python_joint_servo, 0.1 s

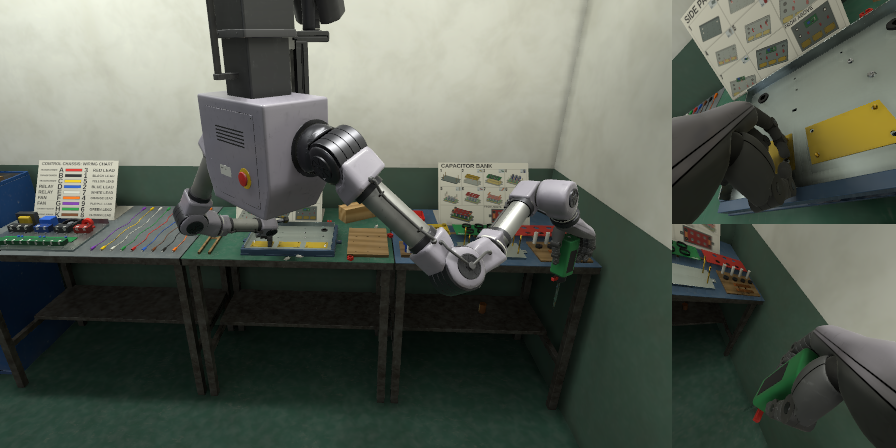R joints 20 43 94 35 -77 14, 554 -532 1063, 0 0 -100, 98 -21 0, 35, tips 16 21 124, 23 71 126, 5 71 126, -13 69 121, -32 65 109. L joints -23 26 97 -13 -61 80, 315 506 808, 1 0 -100, -48 -88 -1, 0, tips 16 -34 108, 21 -54 110, 5 -45 63, -12 -43 56, -28 -40 50. Torso joints 552. Base. Camera -552 -862 1599, 62 68 -40, 74 -68 -1
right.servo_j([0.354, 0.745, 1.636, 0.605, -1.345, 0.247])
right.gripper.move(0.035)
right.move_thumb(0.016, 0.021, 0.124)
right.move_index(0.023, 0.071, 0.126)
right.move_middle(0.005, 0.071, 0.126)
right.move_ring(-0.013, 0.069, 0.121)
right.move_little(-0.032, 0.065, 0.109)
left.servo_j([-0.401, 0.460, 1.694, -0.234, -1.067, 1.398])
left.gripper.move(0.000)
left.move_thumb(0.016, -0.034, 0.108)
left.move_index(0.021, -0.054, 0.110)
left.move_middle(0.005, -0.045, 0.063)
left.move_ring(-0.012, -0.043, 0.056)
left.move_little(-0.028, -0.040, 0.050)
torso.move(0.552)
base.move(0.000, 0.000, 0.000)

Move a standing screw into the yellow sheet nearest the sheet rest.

right.servo_j([0.357, 0.746, 1.636, 0.605, -1.347, 0.247])
right.gripper.move(0.021)
right.move_thumb(0.020, 0.065, 0.105)
right.move_index(0.021, 0.046, 0.117)
right.move_middle(0.005, 0.056, 0.121)
right.move_ring(-0.013, 0.063, 0.120)
left.servo_j([-0.400, 0.459, 1.693, -0.235, -1.067, 1.397])
left.gripper.move(0.004)
left.move_thumb(0.016, -0.031, 0.108)
left.move_index(0.021, -0.058, 0.110)
left.move_little(-0.028, -0.040, 0.051)
